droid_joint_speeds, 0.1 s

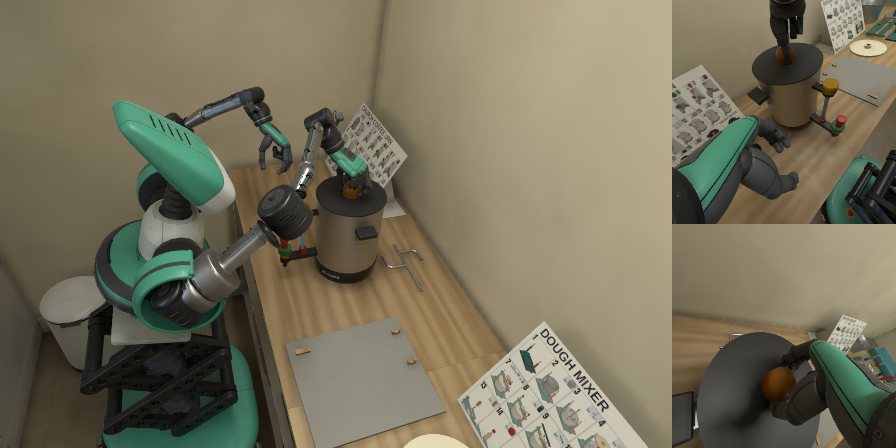R joints 139 -4 -98 61 87 -106 97, 571 59 292, 0 -1 -100, 77 -64 1, 42, tips 13 17 124, 24 74 125, 6 74 125, -10 41 57, -22 41 52. L joints 115 91 -65 122 123 -86 24, 376 251 269, -29 -31 -90, -90 41 15, 37, tips 15 -20 124, 24 -73 125, 6 -73 125, -10 -40 66, -22 -39 60. Torso joints 145. Base. Camera 166 -917 1034, 27 72 -64, 95 -30 6

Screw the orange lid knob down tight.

[0.01, -0.01, 0.01, -0.01, 0.00, 0.00, 0.03, 0.71, 0.000, 0.000, 0.000, 0.000, 0.000, 0.000, 0.000, 0.000, 0.000, -0.004, 0.013, -0.009, -0.004, 0.013, -0.013, 0.00, 0.01, 0.00, 0.00, 0.00, 0.00, -0.01, 0.61, 0.000, 0.000, 0.000, 0.000, 0.000, 0.000, 0.000, 0.000, 0.000, 0.000, 0.000, 0.000, 0.000, 0.000, 0.000, 0.000, 0.000, 0.000, 0.00]
